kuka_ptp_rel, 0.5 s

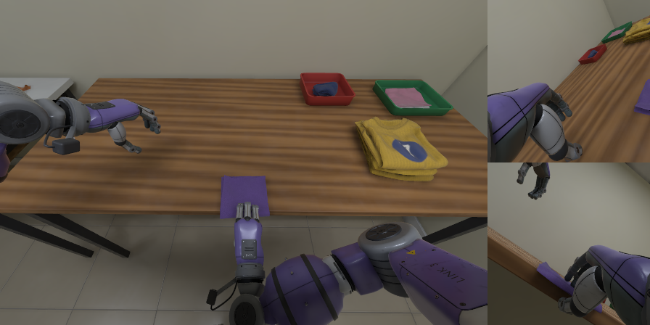R joints 65 19 -118 105 -56 -110 109, 379 1 -3, 79 0 -62, 62 -1 79, 28, tips 15 28 124, 21 74 125, 4 68 125, -13 65 122. L joints 50 67 -20 121 67 -54 9, 503 240 178, 19 -12 -97, -84 49 -23, 49, tips 15 -15 124, 21 -79 125, 3 -80 126, -13 -80 122. Torso joints 412. Base. Head 0 52. Camera 168 0 506, 62 0 -78, 0 -100 0

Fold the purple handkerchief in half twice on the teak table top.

R: PTP_REL {A1 -2.73, A2 1.65, A3 4.02, A4 1.15, A5 -2.97, A6 2.80, A7 -2.83}
R: GRIP(19.3)
R: SET_thumb({thumb_x 0.1, thumb_y 3.3, thumb_z 0.1})
R: SET_index({index_x 0.0, index_y 1.2, index_z 0.0})
R: SET_middle({middle_x 0.0, middle_y -6.4, middle_z 0.2})
R: SET_ring({ring_x -0.1, ring_y -8.7, ring_z -0.7})
L: GRIP(49.4)
